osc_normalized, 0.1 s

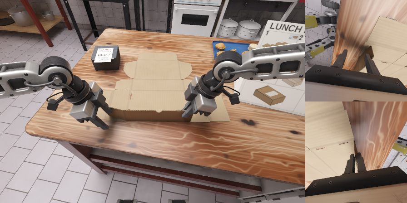R 393 -115 59, 0 31 -95, -100 1 0, 8. L 370 157 58, -1 -31 -95, 100 0 -1, 52. Base. Head 0 52. Camera 115 0 472, 62 0 -78, 0 -100 0

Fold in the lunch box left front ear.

[0.000, 0.000, 0.000, 0.000, 0.000, 0.000, 0.84, 0.044, -0.041, 0.000, 0.000, 0.000, 0.000, 0.04, 0.000, 0.000, 0.000, 0.000, 0.000]
